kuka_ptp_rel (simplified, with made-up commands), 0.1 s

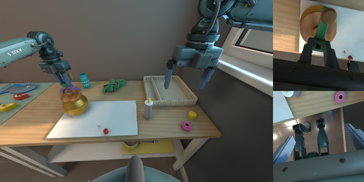R joints 130 43 -100 108 -58 98 -116, 381 -169 318, 0 0 -100, 0 -100 0, 110. L joints 105 49 -95 66 -84 100 -165, 548 388 225, 0 1 -100, -3 -100 -1, 23. Torso joints 349. Base. Camera 116 -1 491, 80 -1 -60, -1 -100 0

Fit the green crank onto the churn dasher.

L: PTP_REL {A1 -0.23, A2 0.01, A3 -0.03, A4 0.06, A5 -0.05, A6 -0.25, A7 0.04}
L: GRIP(0.4)
